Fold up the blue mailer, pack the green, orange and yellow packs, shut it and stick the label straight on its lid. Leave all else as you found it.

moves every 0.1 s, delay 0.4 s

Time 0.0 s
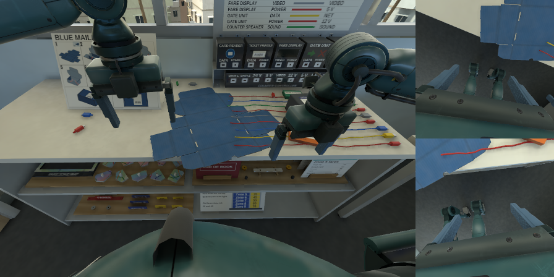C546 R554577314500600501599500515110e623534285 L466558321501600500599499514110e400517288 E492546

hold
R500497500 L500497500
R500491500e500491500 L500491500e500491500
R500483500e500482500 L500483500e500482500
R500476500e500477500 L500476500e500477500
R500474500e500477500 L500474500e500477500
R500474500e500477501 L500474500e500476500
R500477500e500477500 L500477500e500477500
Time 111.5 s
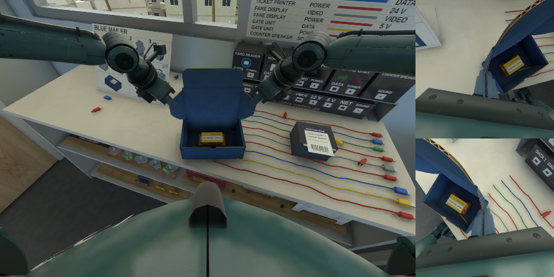C550 R536583360468587537575499566002e611523293 L473584358530588537577501437002e400511296 E500550

R488507489510530503500 L515505490512470496500
R490510488514522504500 L511508488516478496500
R494512487517513503500 L508510487519487497500
R497515485520506502500 L505513486521495498500
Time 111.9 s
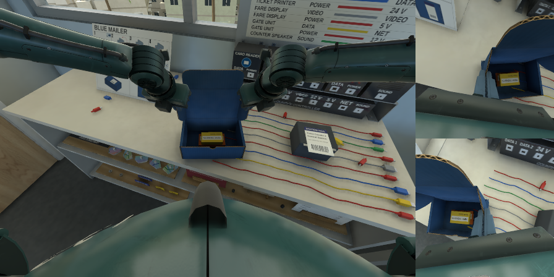C550 R531584356489584553597498523002e606522297 L478585354508585552598502482002e408509300 E500550

R498516485521502501500e491522507 L503515485523500499500e522519513
R498517486521500501500e489524508 L503516486523501500500e521529514
R498517488520499500500e487526508 L503515488521501500500e516539513
R498516491517499500500e487526507 L503514491518501500500e514539510
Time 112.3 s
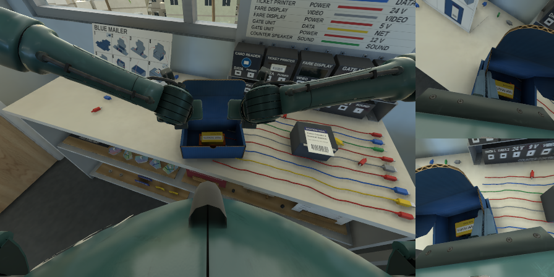C550 R528588351503569572600503494002e598527303 L481589349494570571599498511002e420512306 E500550

R498512493513499500500 L503511493514501500500e510534506
R498508496508498500500 L503506495509501500500e503524503
R498505498504498499500 L502503498e500516500
L502501500502501501500
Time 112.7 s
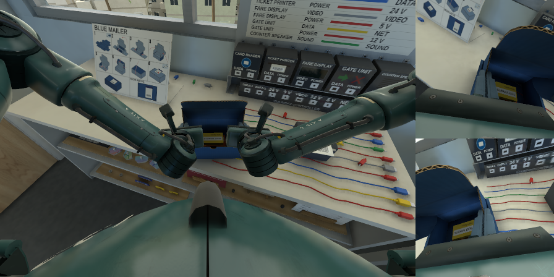C550 R528595345503544590600506494002e594537306 L481596344493545589599495510002e428524312 E500550

hold
R498501500
hold
R498501500499499499522
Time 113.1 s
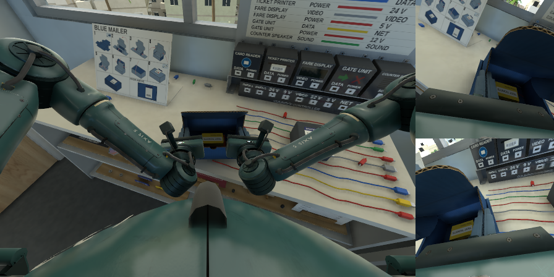C550 R528597344503534594600507495002e591543307 L482598343494535594599493509002e430534313 E500550

hold
hold
R500501501
hold
hold
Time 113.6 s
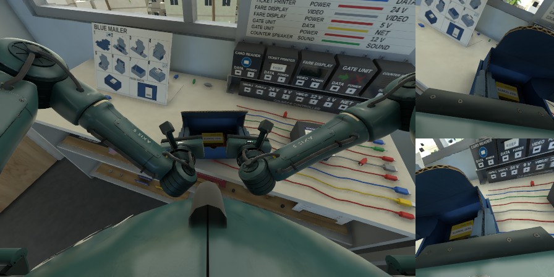C550 R528597344502534594600507495007e591543307 L482598343494535594599493509002e430535313 E500550

R500499499
R500495494499500500500
R501491490498500500500
R503491490498500500500
R507493492496499500500
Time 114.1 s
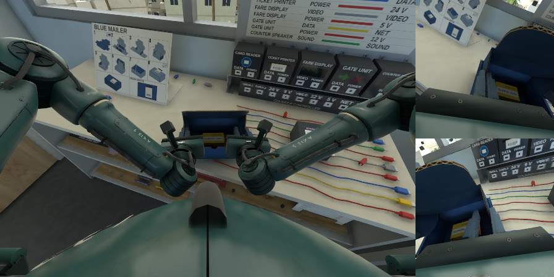C550 R527597344502535594600506496024e590543308 L482598343494535594599494508002e430535313 E500550

R516493495492496500500e527480487
R526491498488494499516e543473473
R535489502485491497500e558475455
R536487505482488495500
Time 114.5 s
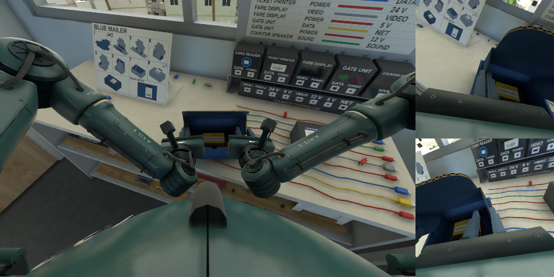C550 R528594340502537593600506496024e592541307 L482598343495535594599494508002e430535313 E500550

R528483507481485492500e542475450
R515478508482482488500e521473467
R503474508483479483500e503466486
R495471507484477480500
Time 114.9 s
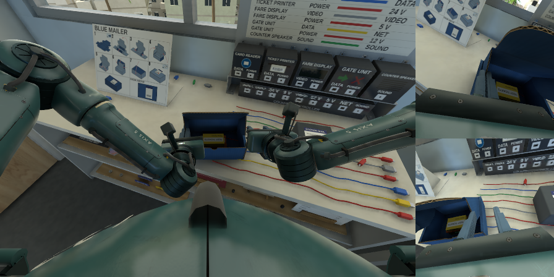C550 R540591340494554584600503505040e609533296 L482599343494535594599494508002e430535313 E500550

R491470506484476479500
R488472505484475480500
R482477506485473481500
R475483507485472483500
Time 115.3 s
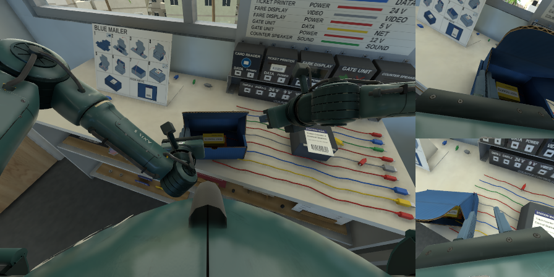C550 R545580343487575565593488533040e620520281 L482598343494535594599494508002e430535313 E500550

R468490509486471485500
R462495510487469487500
R458499510487468489500
R457501509487470490500e450504529
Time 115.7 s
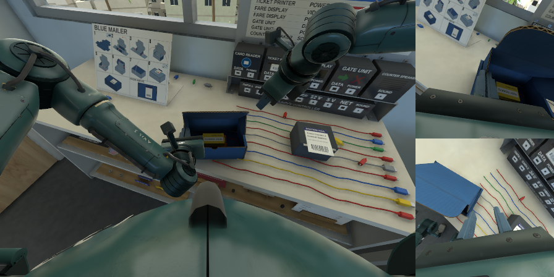C550 R539569346491590543568474568040e610506286 L482598343494535594599494508002e430535313 E500550

R460504505489474492500e452505524
R465507499492480494500e460506517
R472509494496487496500
R479509492498492497500
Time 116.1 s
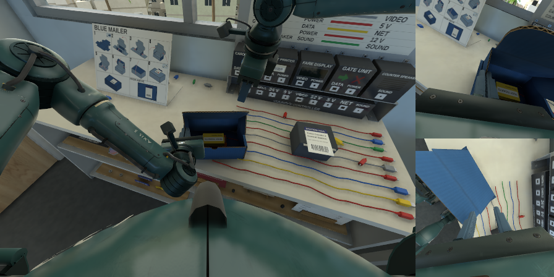C550 R522567350494598520527482595040e592504298 L482598343494535594599494508002e430535313 E500550

R486508492
R492507493
R497507492501500501500
R500507491503500501500
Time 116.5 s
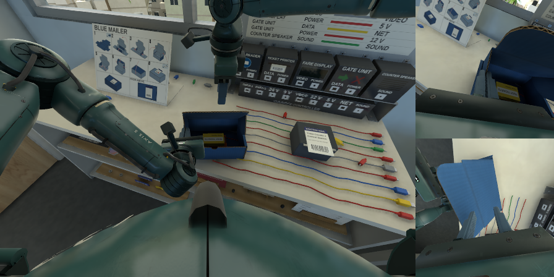C550 R509570349499600509500491600040e575506306 L482598343494535594599494508002e430535313 E500550

R501508492505500500500
R501510492507500500500
R500513492508500500500
R500515494509500500500e501495497
